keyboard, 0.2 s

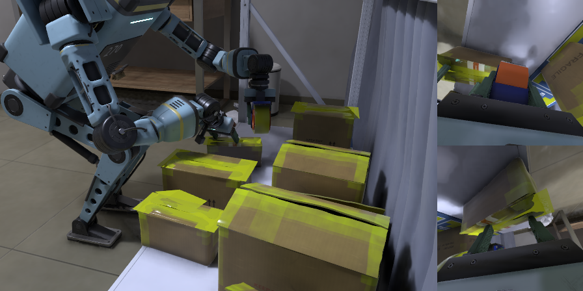R 26 498 1213, 32 74 59, -88 0 47, 75. L 148 456 1271, 0 98 -18, 100 0 -1, 58. Base. Camera 899, 0 40 92, 100 0 0

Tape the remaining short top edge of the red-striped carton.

R> f7 L> a1 f8 s8 x10
